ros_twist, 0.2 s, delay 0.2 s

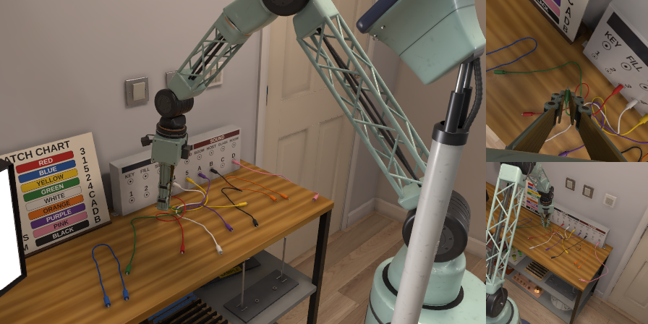R 777 251 92, 9 8 -99, 62 -78 -1, 12. Camera -284 1011 849, 62 -66 -43, -71 -70 4

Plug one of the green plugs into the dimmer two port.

twist: {linear: {x: 0.117, y: -0.047, z: -0.024}, angular: {x: -0.01, y: 0.00, z: -1.23}}
gripper: {position: 0.000}
